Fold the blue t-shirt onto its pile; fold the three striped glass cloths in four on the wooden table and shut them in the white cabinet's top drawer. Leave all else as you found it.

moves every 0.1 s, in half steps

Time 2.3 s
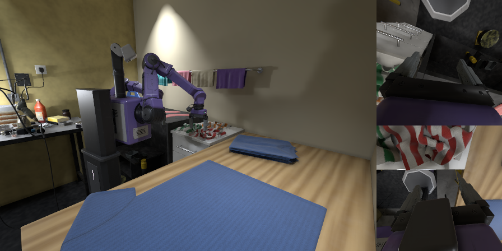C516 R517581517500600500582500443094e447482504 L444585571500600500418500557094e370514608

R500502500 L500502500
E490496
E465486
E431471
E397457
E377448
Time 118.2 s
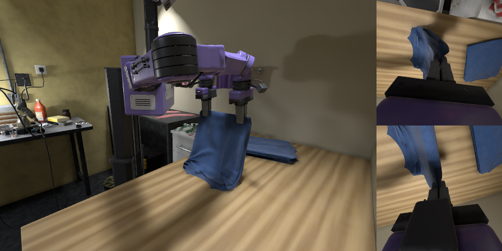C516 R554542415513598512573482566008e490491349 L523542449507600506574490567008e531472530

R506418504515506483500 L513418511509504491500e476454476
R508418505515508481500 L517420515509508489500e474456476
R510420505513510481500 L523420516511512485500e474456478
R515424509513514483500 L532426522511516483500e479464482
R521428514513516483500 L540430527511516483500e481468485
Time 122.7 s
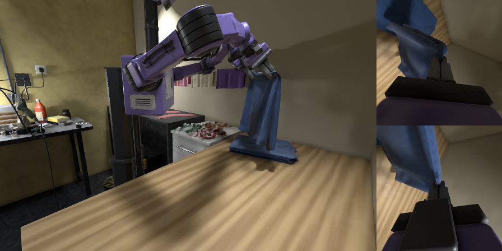C516 R588499432572570503570428503008e504475363 L586499478567574502574433503007e530480560

hold
hold
hold
hold
hold
hold
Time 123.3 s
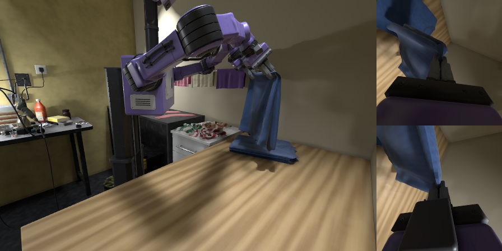C516 R588499432572570503570428503008e504475363 L586499478567574502574433503007e530480560

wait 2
R504500504502504496500 L508500505502502496500
R514500505502506494500 L525500506500506494500
R527500508503510490500 L545502509499510488500
R537500511503512488500 L561502510497514484500
R545502515503514486500 L571502511499516482500e515540483
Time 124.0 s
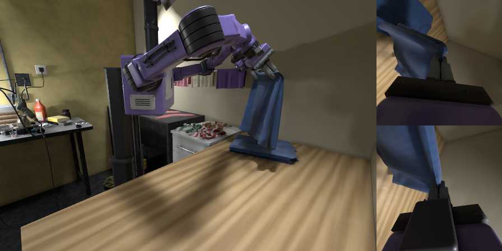C516 R592499432575566501566425499008e505475365 L592499478570571499571430500007e530483561

R547500515503514486500 L575500510499516480500e515540481
R547500515503514484500 L573500511499516480500e514538479
R547500513503514484500 L573500511497516480500e511532483
R547500513505514484500 L573500511497518480500e511532483
R547500515505514484500 L573500513497518480500
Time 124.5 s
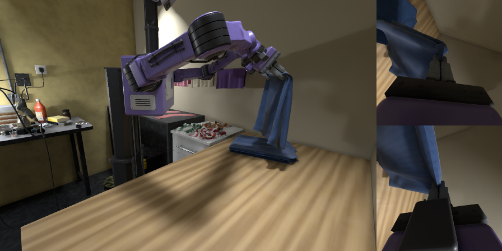C516 R602499434580559494559419492008e511476372 L607499479577563491562422494007e531491562

R547498517505514484500 L573500513496518478500
R547500517503514484500 L573500515496516478500
R547500515503514484500e522520526 L571500513497516480500e514520477
R549500516503514484500e524522528 L571498513497516480500e512520471
R549500516503512484500e524522530 L569500513497514480500e514520467
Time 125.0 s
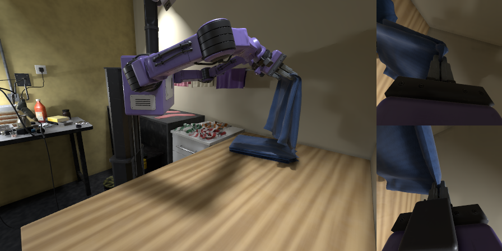C516 R614499437586549487547413483008e516477379 L625499482584551479549414489007e531496563

R551500518501510484500e522520532 L571500515497512480500e515516465
R552502520497508482500 L569502517497510480500e517514459
R552502522497508482500 L569500517497508482500
R552502524497508482500 L569502517497508482500
R552502524497508484500 L570502519497508482500
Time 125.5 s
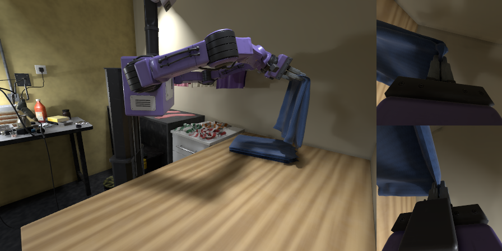C516 R624500440589540481537409481008e521480390 L639500484587541473539409487007e532499560

R552504524497508484500 L568504519497508482500
R552504524497508484500 L568504519495508482500
R554506524497508482500 L566506519495508482500
R554508524497508482500 L566508519495508482500e518508424
R554512522497508480500 L561512516495508480500
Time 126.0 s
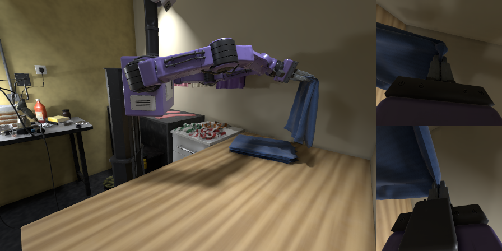C516 R638501445592528474524405482008e525483404 L656501487590529466526404488007e534499554

R552514520494510478500 L557514512494510478500
R543520513494510478500 L547522507496510478500
R533530506495508482500 L534526503497510480500
R520544501497506486500 L518540503497506484500
R512556497 L506552500
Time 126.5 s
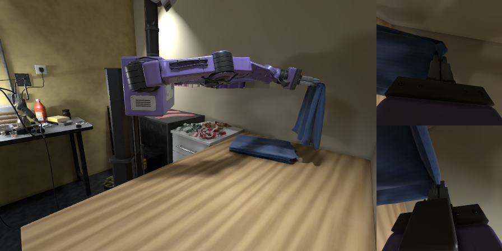C516 R648506447593515467511402484008e527491419 L668505488590516459512401489007e536503541

R506558498 L498560500498500494500
R502550498 L492552501
R498536502 L488536503
hold
hold
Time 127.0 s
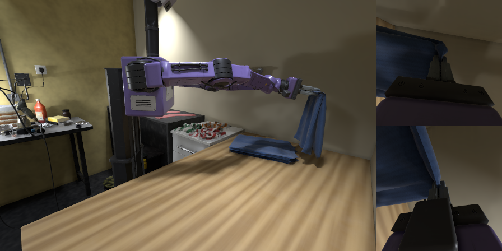C516 R649516446593514466509402484008e527496422 L670516487590514458510401490007e536508532

hold
hold
hold
hold
R494500500
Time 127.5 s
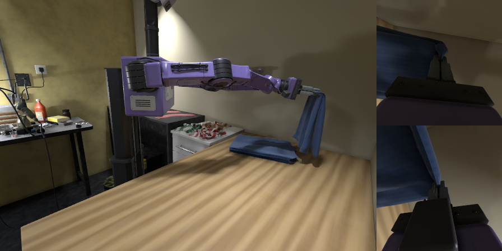C516 R649516447593514466509402484008e527496422 L670515487590514459510401490007e536508532

R492498499 L480498505
hold
hold
hold
hold
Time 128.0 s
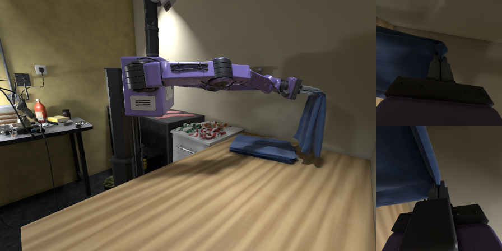C516 R649516446593514466509402484008e527495420 L670515487590514459510401490007e536508532

hold
hold
hold
hold
hold
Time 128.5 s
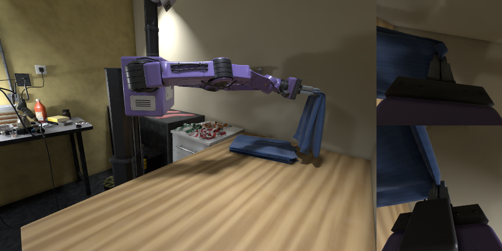C516 R649516446593514466509402484008e527495421 L670515487590514459510401490007e536508532

hold
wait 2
R490508505500500502500e501512488 L479490514500498500500
R486516507500500504500 L471506510502498502500
R481524511502500506500 L463518511502496506500
R477524514502500506500 L457538509505496510500e501482540
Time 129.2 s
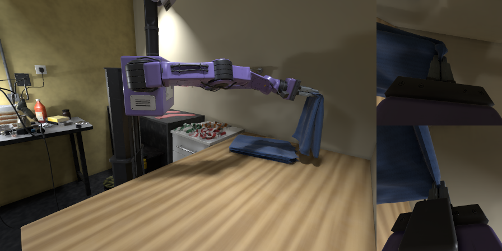C516 R648517447593516467511402484008e527496420 L669515488590515459511401489007e536507539

R475526516503500508500 L457536511503496512500e498480532
R465524519501502510500 L451536516503498514500e497486536
R458524523501502514500 L445528520501500516500e491492545
R450518526501504516500 L440520527501502516500
R446512528499506518500 L440514529501502518500
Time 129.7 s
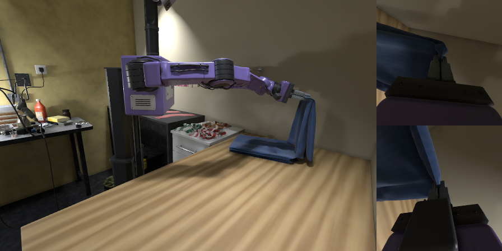C516 R641523450591524466519404482008e527496417 L661523491589525461521403487007e534505553

R444510528499508518500e501500488 L440514527501504518500
R444510528497508518500e501506492 L442514524501504518500
R448516526499506518500 L444518524501504516500
R448522526499504514500 L446520524503502512500
R450526526501504512500 L448526526505502512500
